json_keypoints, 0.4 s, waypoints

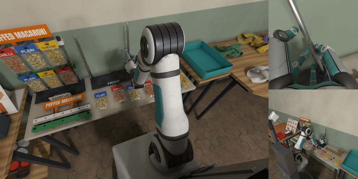R 702 -44 166, 99 -10 0, -3 -29 -96, 95, tips 0 -75 147, 14 -3 150, 10 12 150, -44 61 146, -16 -4 151. Base. Camera 13 162 718, 57 -20 -79, -33 -94 0
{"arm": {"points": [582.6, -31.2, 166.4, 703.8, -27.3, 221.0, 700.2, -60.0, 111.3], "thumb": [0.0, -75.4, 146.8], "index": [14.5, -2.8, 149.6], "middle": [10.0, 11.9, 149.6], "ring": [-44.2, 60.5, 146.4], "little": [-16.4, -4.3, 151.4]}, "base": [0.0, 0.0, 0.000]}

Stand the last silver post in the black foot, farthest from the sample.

{"arm": {"points": [583.5, -31.6, 147.9, 704.4, -29.9, 195.4, 701.3, -58.3, 100.0], "thumb": [0.0, -75.4, 146.5], "index": [3.9, -4.1, 145.2], "middle": [0.6, 5.7, 144.8], "ring": [-44.5, 60.8, 146.3], "little": [7.3, 1.8, 137.5]}, "base": [-0.1, 0.1, 0.000]}
